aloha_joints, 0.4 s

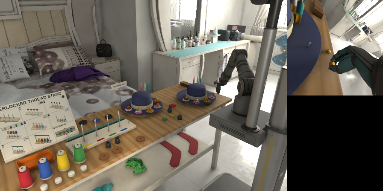R joints 43 54 0 86 -4 4 5, 479 -378 35, 0 0 -100, 72 -69 0, 10, tips 13 29 104, 20 51 105, 6 51 105. Torso joints 549. Base. Camera -484 1195 784, 72 -56 -40, -62 -78 -2
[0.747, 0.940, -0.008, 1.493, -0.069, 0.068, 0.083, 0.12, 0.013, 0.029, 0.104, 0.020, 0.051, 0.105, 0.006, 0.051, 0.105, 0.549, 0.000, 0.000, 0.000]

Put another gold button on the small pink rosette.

[0.479, 0.636, -0.180, 1.846, -0.010, 0.032, 0.186, 0.00, 0.014, 0.042, 0.099, 0.018, 0.044, 0.102, 0.005, 0.044, 0.102, 0.549, 0.000, 0.000, 0.000]
